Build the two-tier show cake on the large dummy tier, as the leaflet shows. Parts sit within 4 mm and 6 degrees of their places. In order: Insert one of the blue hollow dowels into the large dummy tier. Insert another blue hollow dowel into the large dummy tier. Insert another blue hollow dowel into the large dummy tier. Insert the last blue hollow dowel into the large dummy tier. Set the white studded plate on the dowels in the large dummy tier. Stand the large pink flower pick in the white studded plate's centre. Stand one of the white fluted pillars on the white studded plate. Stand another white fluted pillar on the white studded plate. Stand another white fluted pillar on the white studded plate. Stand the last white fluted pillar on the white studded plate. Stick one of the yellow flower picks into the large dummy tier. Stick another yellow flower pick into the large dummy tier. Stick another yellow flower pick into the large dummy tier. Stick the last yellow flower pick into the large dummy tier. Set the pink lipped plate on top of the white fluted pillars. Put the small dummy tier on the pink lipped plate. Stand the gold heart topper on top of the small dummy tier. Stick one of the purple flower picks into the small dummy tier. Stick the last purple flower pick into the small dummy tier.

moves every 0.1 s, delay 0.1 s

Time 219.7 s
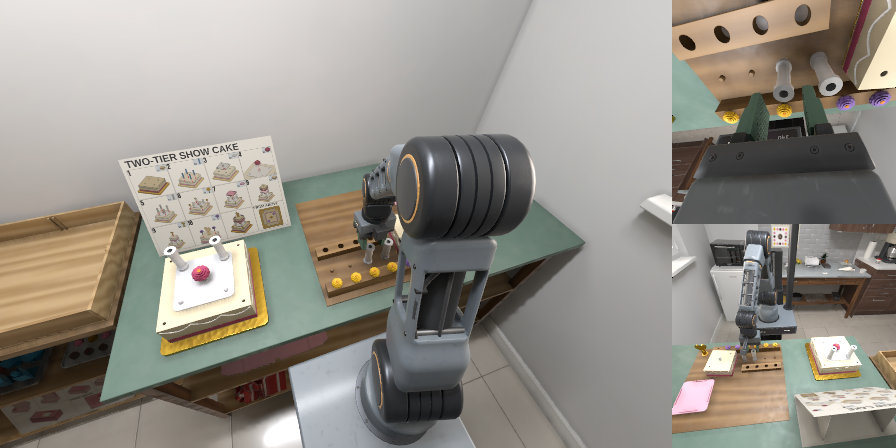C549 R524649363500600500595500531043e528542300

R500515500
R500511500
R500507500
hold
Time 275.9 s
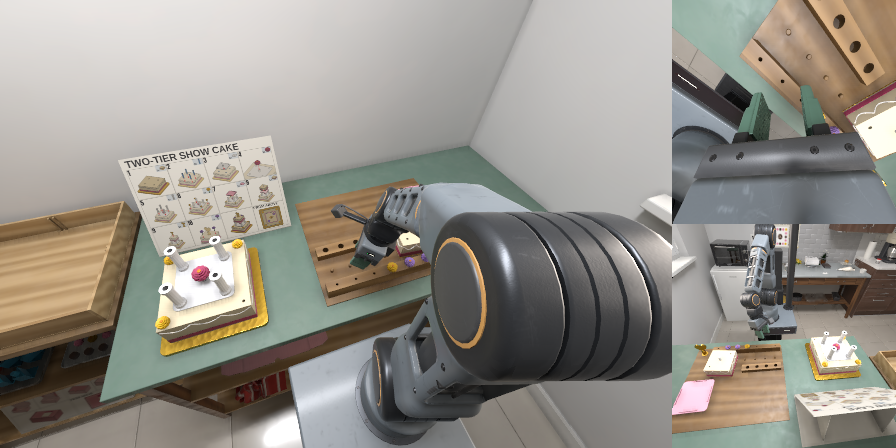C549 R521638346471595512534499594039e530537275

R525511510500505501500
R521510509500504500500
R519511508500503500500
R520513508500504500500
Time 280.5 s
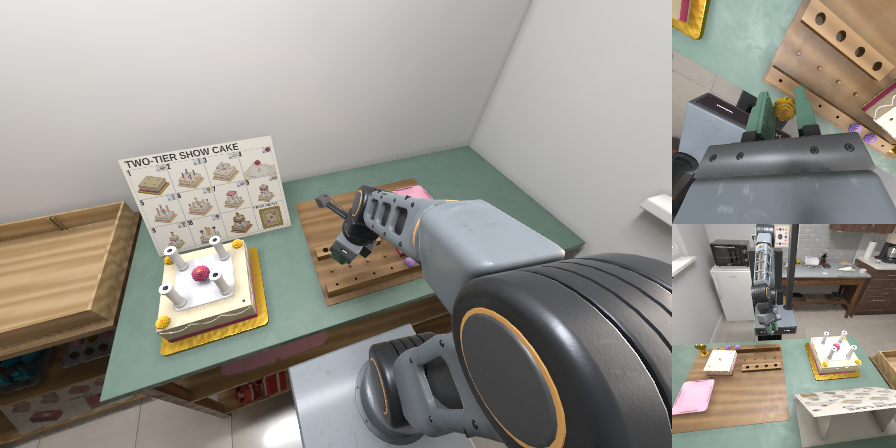C549 R493629338471594518551499586026e534538262

R440504482500502501500
R446504484
R453504485499501501500
R462503488
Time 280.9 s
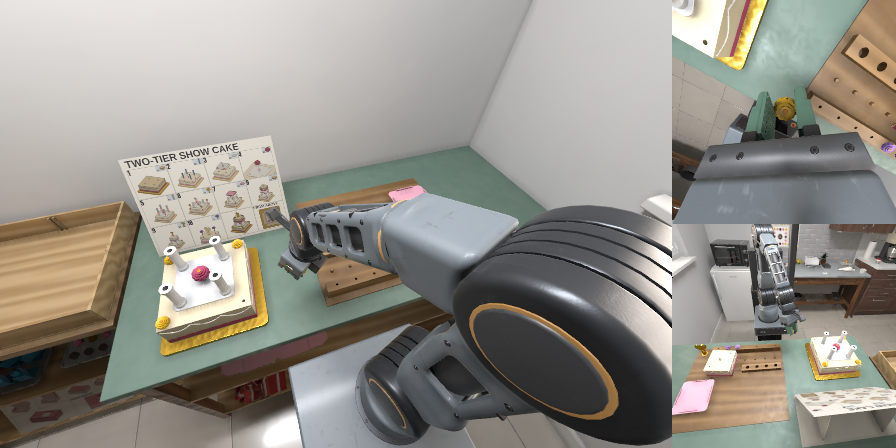C549 R472631332471594519553499585026e532537271

R470502491500501501500
R477502494
R480502495
R473503492500501500500
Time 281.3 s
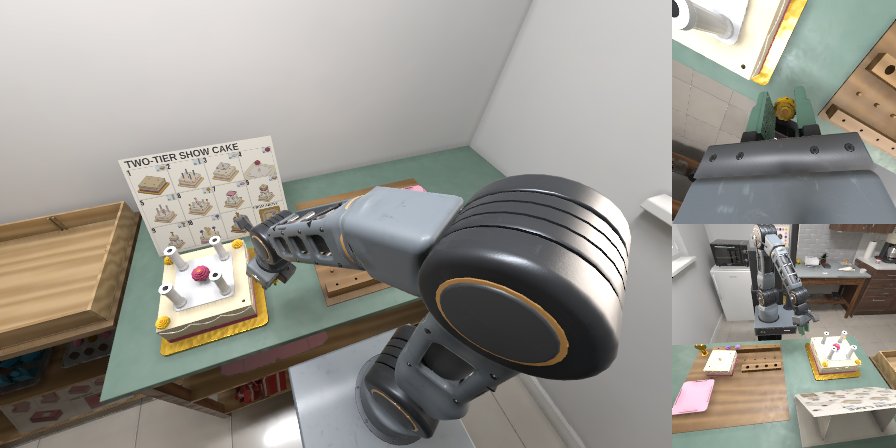C549 R459632328471594519554500584026e527537275

R465505489
R465507490500501500500
R472509492500501501500
R483509495500501501500
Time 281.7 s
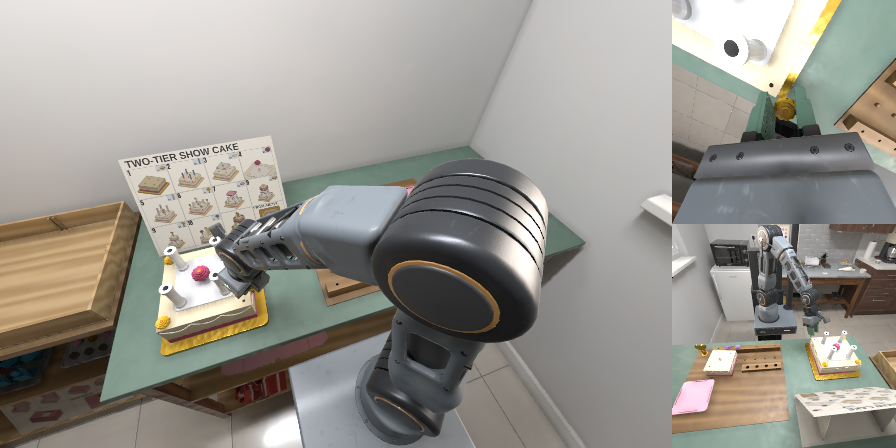C549 R444635323471594520556500583026e518538280

R492507497
R497504499
hold
hold
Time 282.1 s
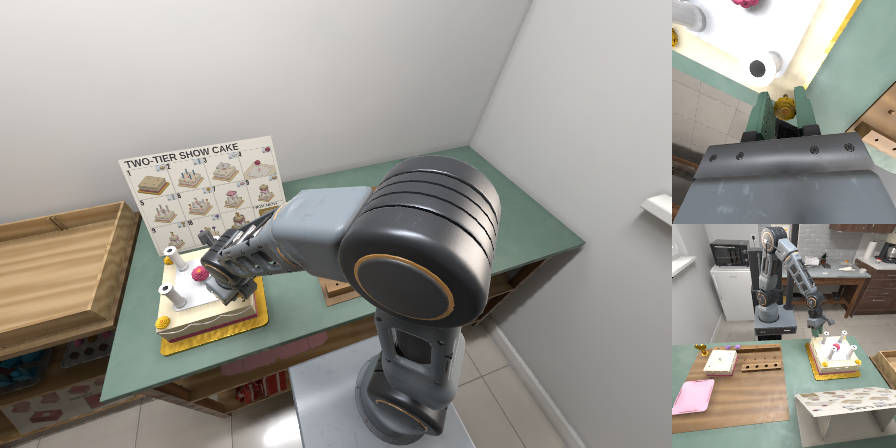C549 R442637322471594520556500583026e515539281

hold
R500501500
R500503500
R499505499
R499505499
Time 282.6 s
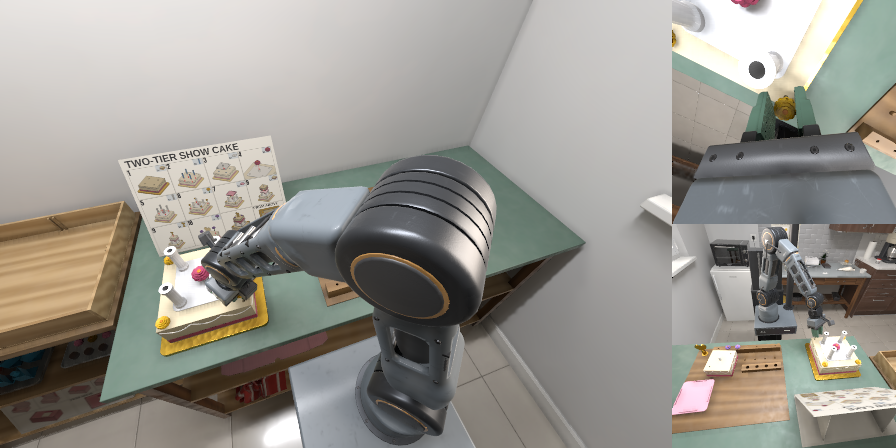C549 R441638322471594520556500583026e514539282

R499506499500500499500
R500506500
R500505500
R500505500
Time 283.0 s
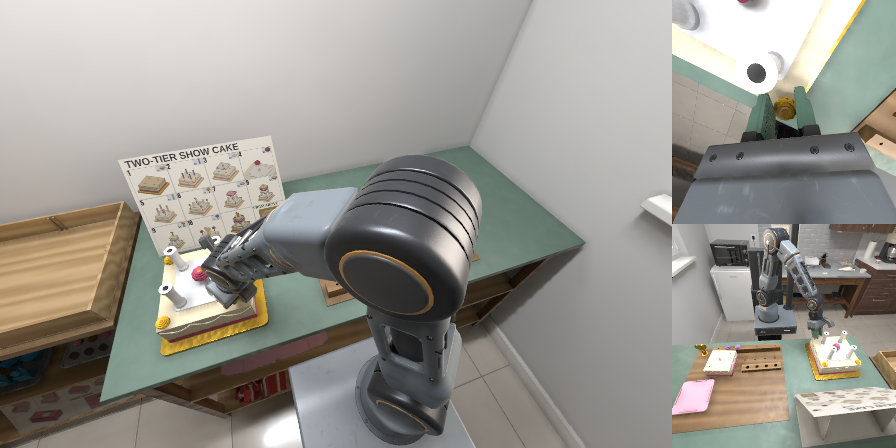C549 R441641322472594520556500583026e513539282

R500505500
R500506500
R500506500
R500506500
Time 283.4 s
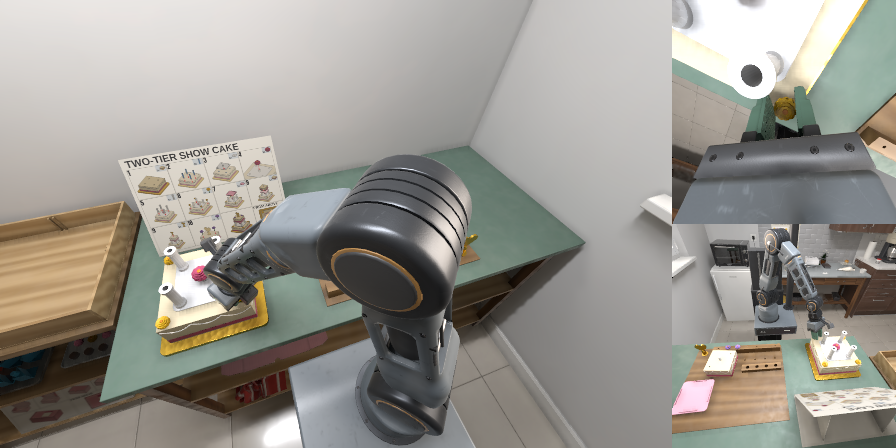C549 R441644322472594520556500583026e511540283

R500505500
R500505500
R500506500
R500506500
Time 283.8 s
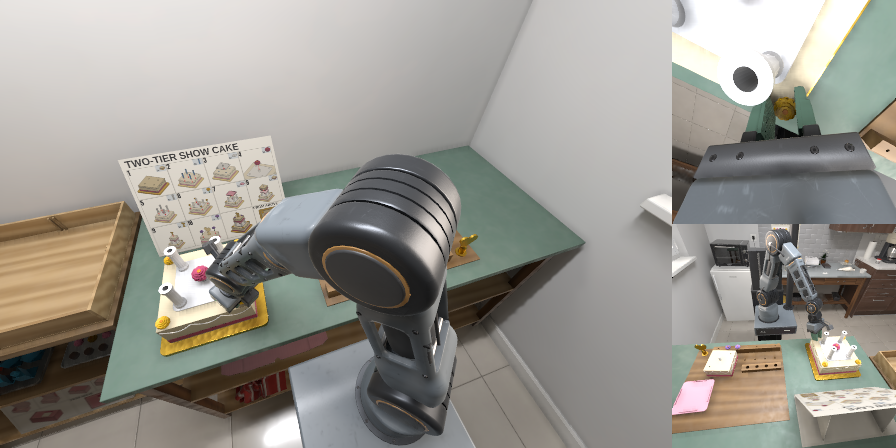C549 R441646322472594520556500583026e509540284

R500504500
hold
hold
R500500500500501500513
hold
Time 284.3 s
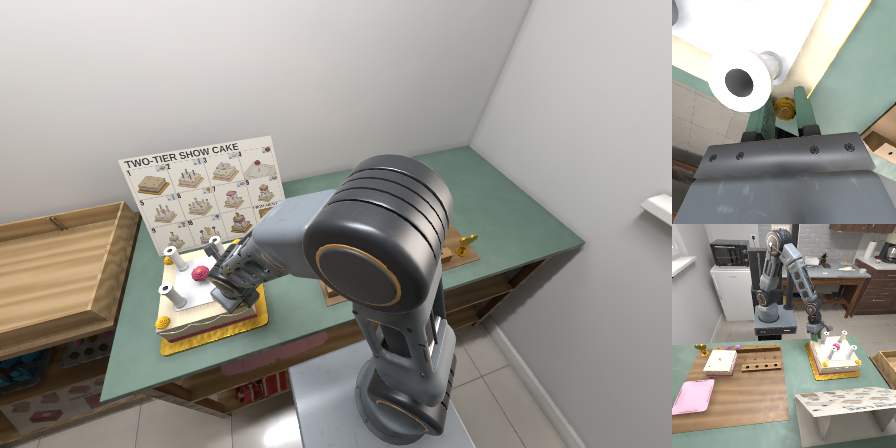C549 R441647322472594520556500583026e509541284

hold
hold
hold
hold
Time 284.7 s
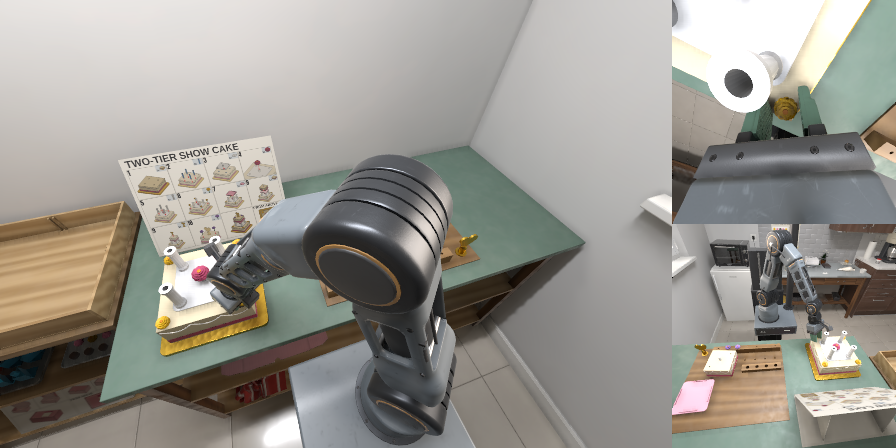C549 R441647322472594520557500582039e509541284

hold
R500494500
R500486500
R501483500
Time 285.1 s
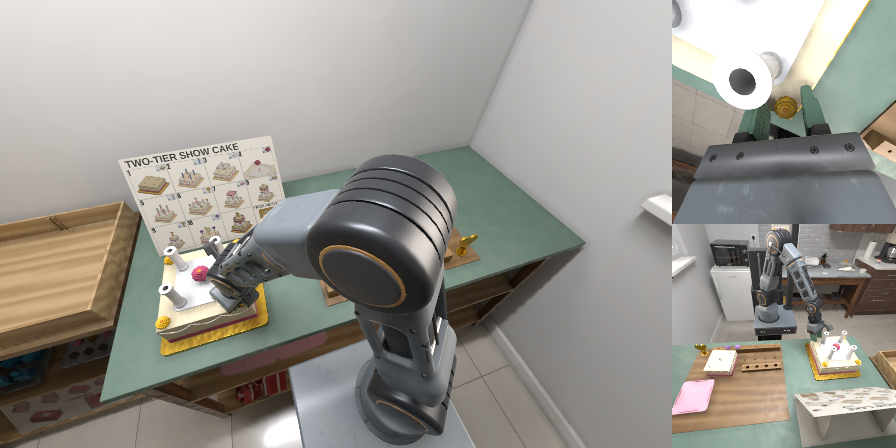C549 R441644322472594520557499582039e510540283

R503484502499500500500
R512486509498503499500
R522488516497506498500
R524494517497507498500
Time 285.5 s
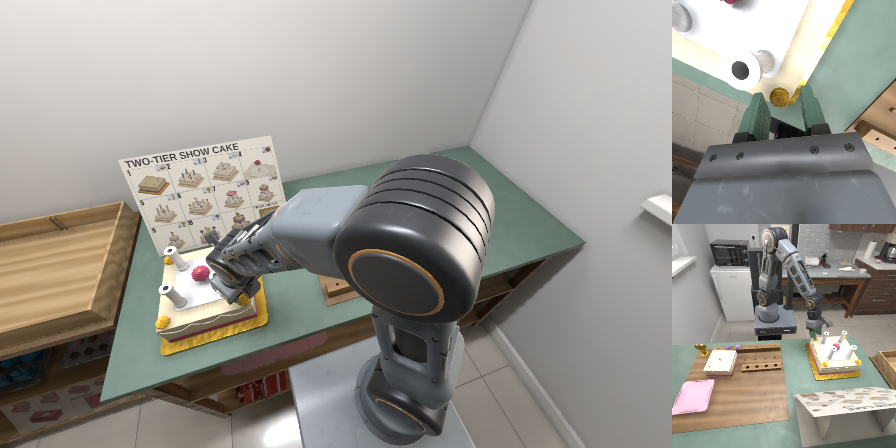C549 R446638326474595518560501580039e516538282

R521500516497507498500
R518503514498506498500
R518504514498505498500
R527505522497506497500
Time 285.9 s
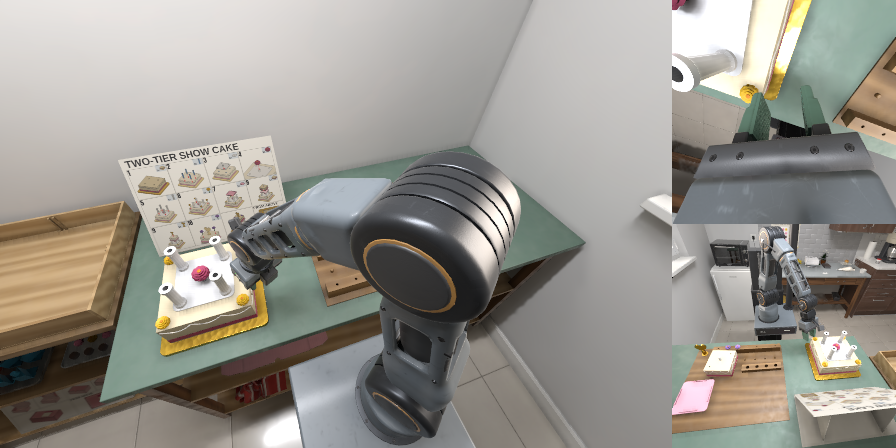C549 R456639334479596517568502573039e518538283

R538508532496508497500
R546509538496509497500
R548509541497508497500
R549508542498507497500
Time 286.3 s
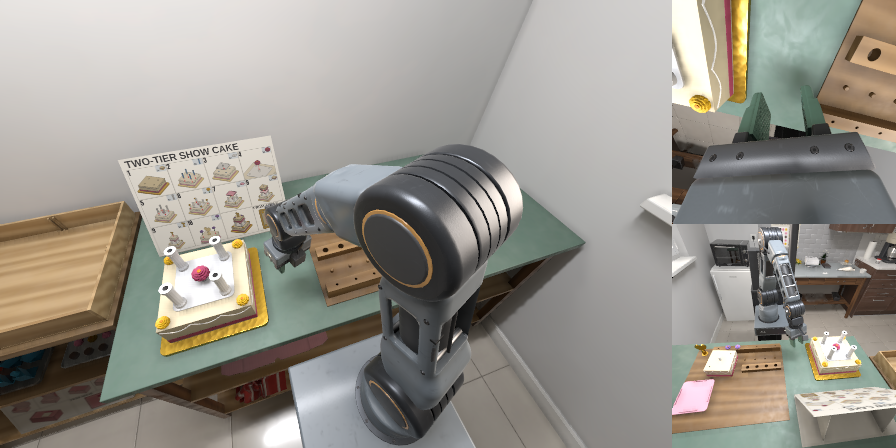C549 R476642350485598513577504564039e519539288

R549508543498507497500
R548508543498506497500
R548509543498506498500
R548508543498505498500
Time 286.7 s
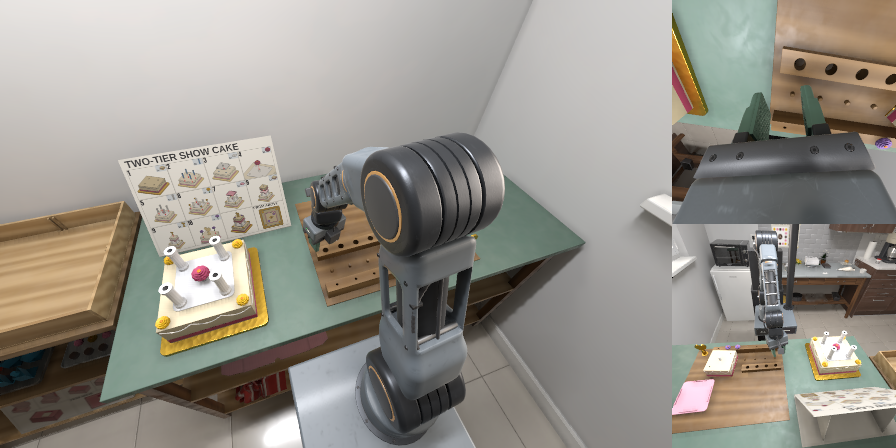C549 R495645367488599511582504557039e521542300

R547508542498505498500
R543507538499504498500
R537506533499503498500
R529504527499503498500
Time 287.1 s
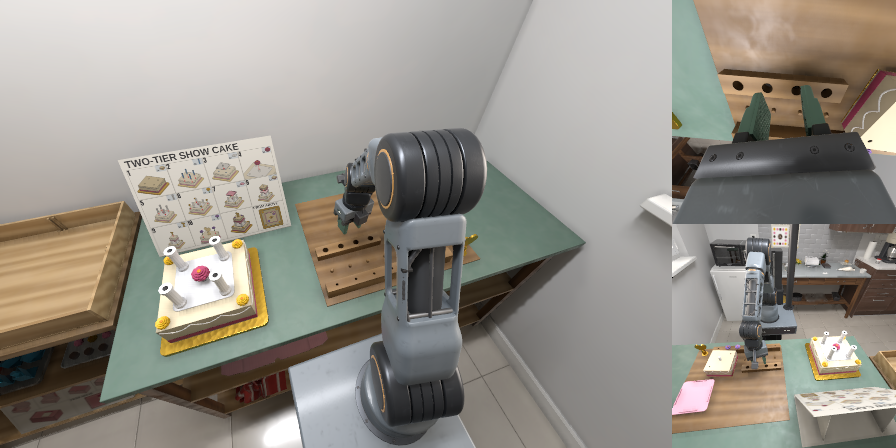C549 R513648383491599508585504552039e525547312

R523504521
R518503517500502499500
R517503516500502499500
R525504523500502499500
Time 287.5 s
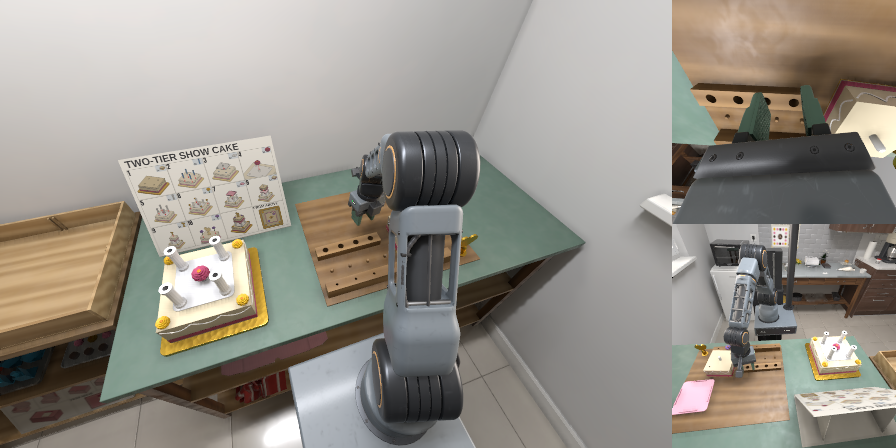C549 R524650392492599507587503549039e528551319

R536506532499503498500
R543508539498505498500
R545509541498505498500
R542510539498505498500
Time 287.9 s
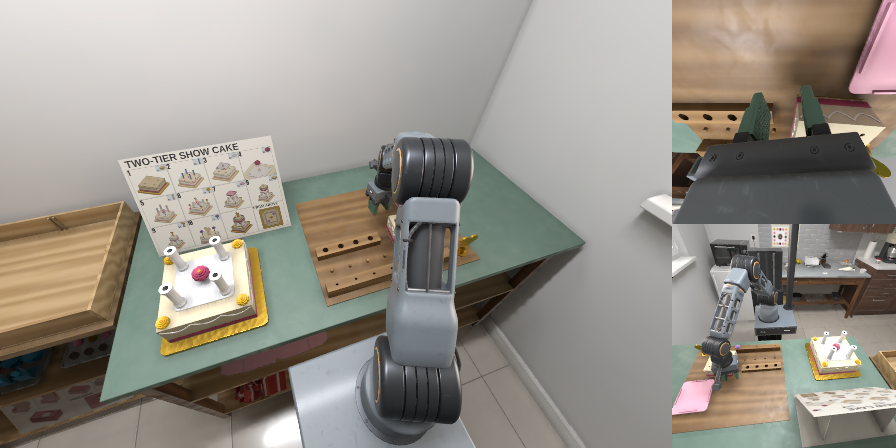C549 R542653409496600505590502543039e535562331

R537510534498506498500
R530510528498506498500
R523509521498506498500
R514507514498505498500
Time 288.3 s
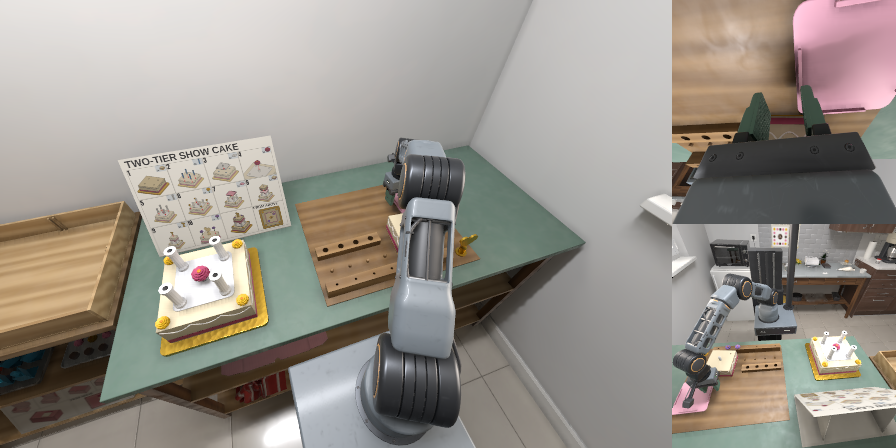C549 R554657419498600501593501536039e541577341

R507505507498504498500
R502503503
hold
hold
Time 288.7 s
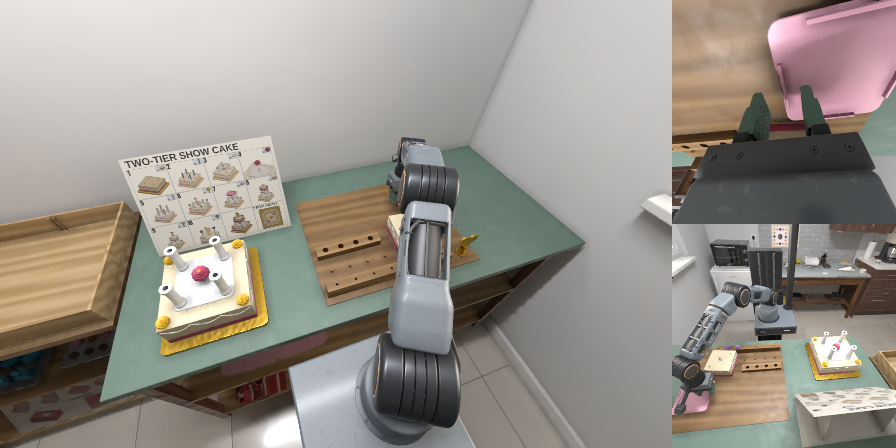C549 R556659421500600499595500532039e542581343

R500500500
R500500500500501500480
R500504500501500500500
R500509501
R501512501
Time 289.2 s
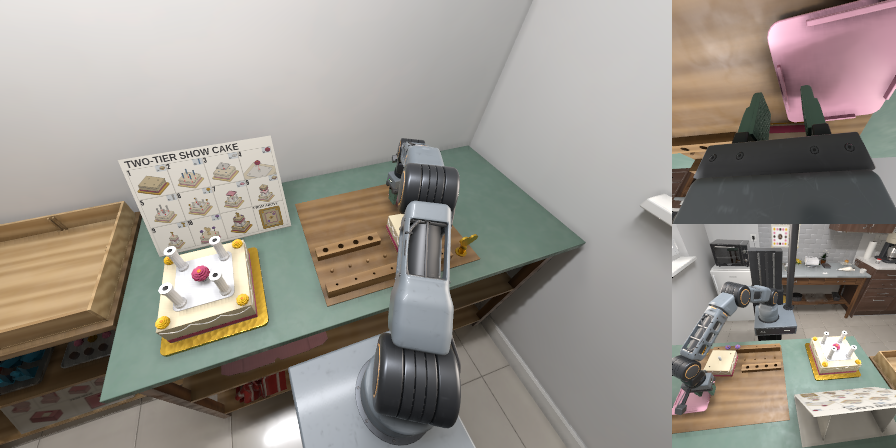C549 R556660422500600500595500532039e542581344

R501511501501500499500
R500508500
R499505500500500500500
R500503500
